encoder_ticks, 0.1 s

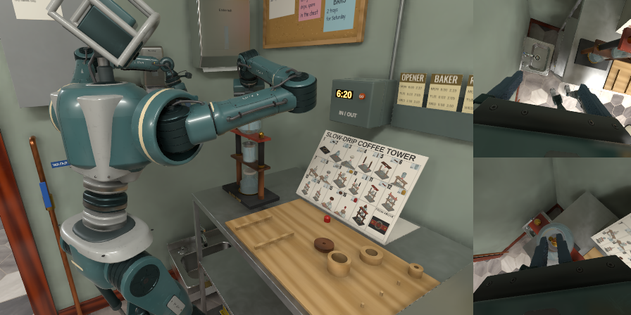R joints 105 42 -83 102 -91 73 28, 531 -106 384, 46 32 -83, 58 -82 0, 18. L joints 136 45 -130 97 -60 66 -164, 511 226 348, 24 -19 -95, -40 -91 8, 110. Torso joints 439. Base. Camera -385 -722 566, 76 56 -33, 59 -81 -2
3245,2527,1099,3210,1016,2881,2362,18,3598,2565,569,3153,1366,2797,181,110,439,0,0,2048

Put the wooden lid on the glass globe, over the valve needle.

3270,2520,1117,3186,1044,2911,2346,18,3599,2566,569,3153,1365,2797,182,110,439,0,0,2048
